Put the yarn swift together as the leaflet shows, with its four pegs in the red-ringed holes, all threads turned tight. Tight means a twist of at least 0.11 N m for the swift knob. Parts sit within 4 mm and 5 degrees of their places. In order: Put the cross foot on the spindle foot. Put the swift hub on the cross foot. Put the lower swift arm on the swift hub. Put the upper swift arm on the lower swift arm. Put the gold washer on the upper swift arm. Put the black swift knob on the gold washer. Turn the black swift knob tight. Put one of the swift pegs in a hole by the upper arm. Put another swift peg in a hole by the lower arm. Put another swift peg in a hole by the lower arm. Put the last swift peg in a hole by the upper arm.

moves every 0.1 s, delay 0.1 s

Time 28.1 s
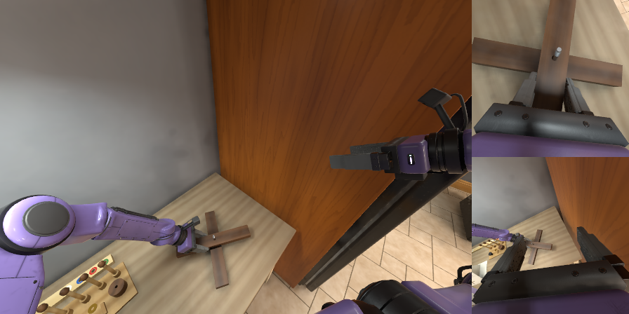C539 R568557323447557562582515556094e630598263 L471680324556582516527500404049e419561280

L500502499
L499503498
L499505498
L499507499
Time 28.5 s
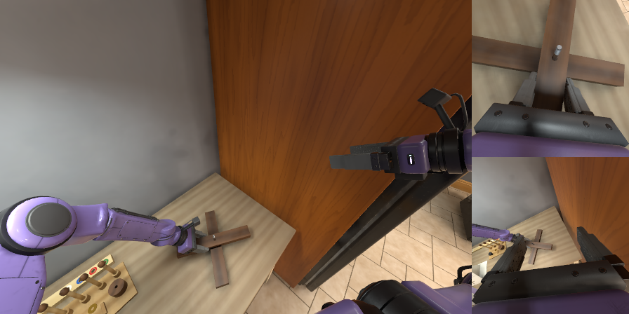C539 R568557323447557562581515556094e630598263 L471681324556582516527500404049e419562281

L500509500
L500509500
L500508500
L500505500
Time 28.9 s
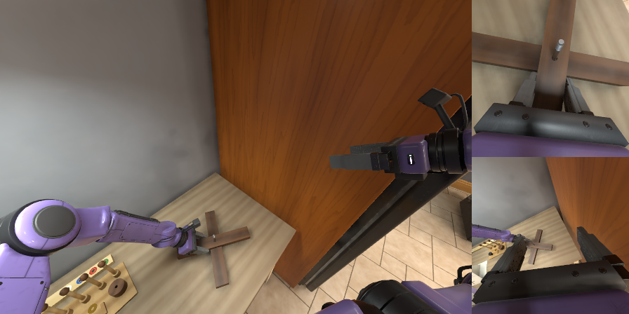C539 R568557323447557562581515556094e630598263 L471684324556582516527500404049e419565281

hold
hold
hold
L500498500
L500494500
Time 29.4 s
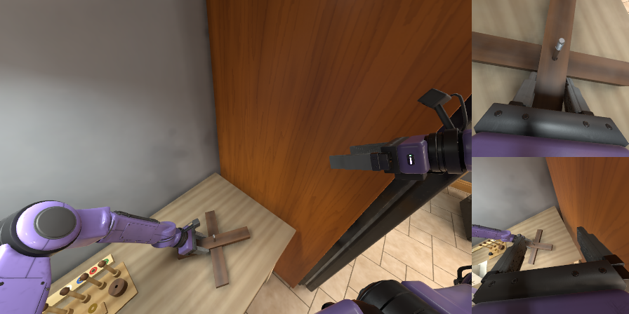C539 R568557323447557562581515556094e630598263 L471684325557581516527500404049e418566281

L500493500
hold
hold
hold
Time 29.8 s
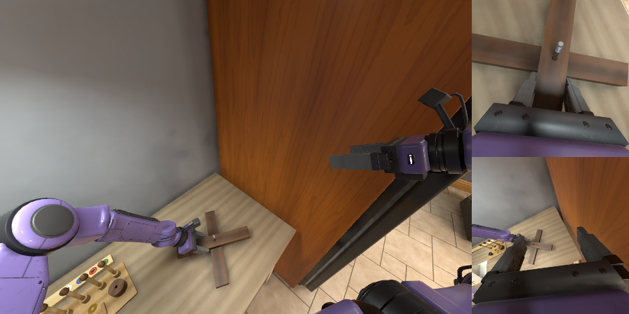C539 R568557323447557562581515556094e630598263 L471682324555582516527500404049e419564281

hold
L499494499
L499490499500499499500
L498491498
hold
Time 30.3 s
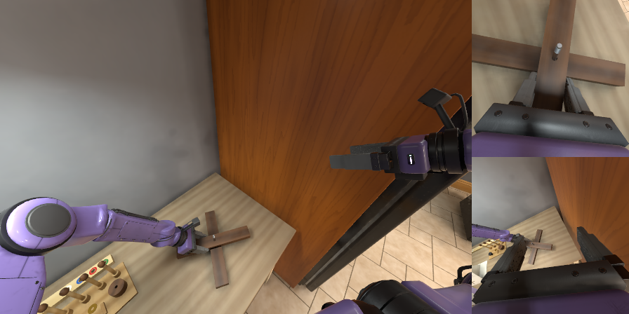C539 R568557323447557562581515556094e630598263 L471681324556582516528500404049e418563280

L499500499
L500501501
L501503501
L501505501
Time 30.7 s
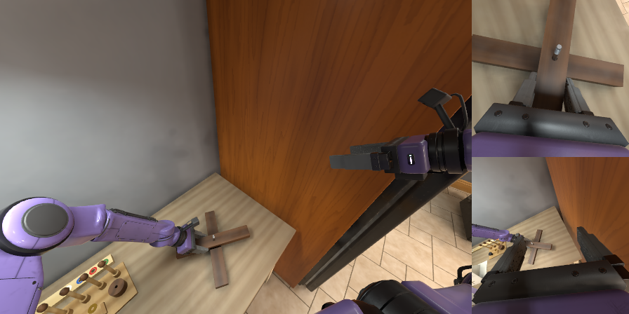C539 R568557323447557562581515556094e630598263 L471681324556581516528500404049e418562280

L501507500
L500509500
L500509500
L500508499
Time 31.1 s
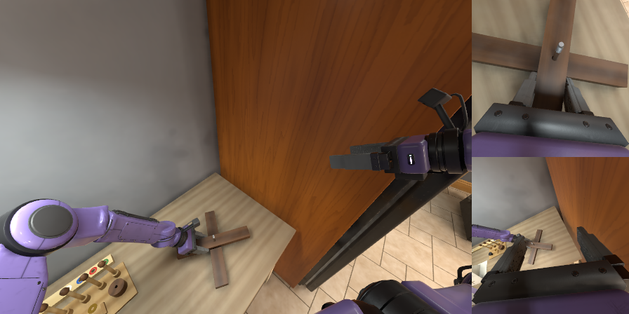C539 R568557323447557562581515556094e630598263 L471683324556581516528500404049e418565281

L500505500
hold
hold
hold
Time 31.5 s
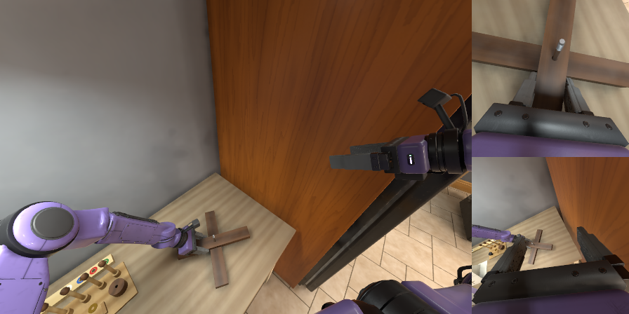C539 R568557323447557563581515556094e630598263 L471684325557581517528501404049e417566281

L500498499
L499494499
hold
L500494500
hold
